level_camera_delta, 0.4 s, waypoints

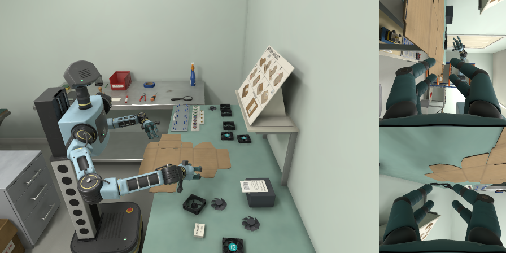R -1 788 968, 43 51 75, -88 6 47, 38, tips 19 -27 131, 19 27 131, -19 27 131, -19 -27 131. L -254 858 1431, 48 10 -87, 4 -100 -9, 26, tips 19 21 131, 19 -21 131, -19 -21 131, -19 21 131. Base. Camera 1698, -1 49 87, 100 3 0

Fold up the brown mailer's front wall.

R517501510562518548501t500500500i500500500m500500500r500500500 L476539458491501495501t500500500i500500500m500500500r500500500 B500500500
